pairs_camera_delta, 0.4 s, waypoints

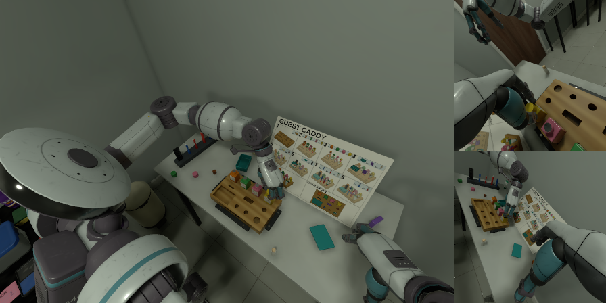R 307 272 472, 13 65 75, 10 -76 65, 119, tips 21 -14 152, 30 130 154, 6 130 155. L 169 157 812, 14 65 74, -45 -63 64, 19, tips 22 -38 153, 33 -76 155, 8 -78 155. Camera 1634, -13 -65 -74

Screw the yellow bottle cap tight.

R: position x=+0 y=+0 z=+0 rotation rx=+0.0 ry=-0.1 rz=+0.0 thumb thumb_x=+0 thumb_y=+0 thumb_z=+0 index index_x=+0 index_y=+0 index_z=+0 | L: position x=+1 y=+1 z=+1 rotation rx=+6.1 ry=+29.3 rz=+33.7 grip=-15 thumb thumb_x=-1 thumb_y=-13 thumb_z=-4 index index_x=-1 index_y=+5 index_z=-2 middle middle_x=+0 middle_y=+7 middle_z=-2
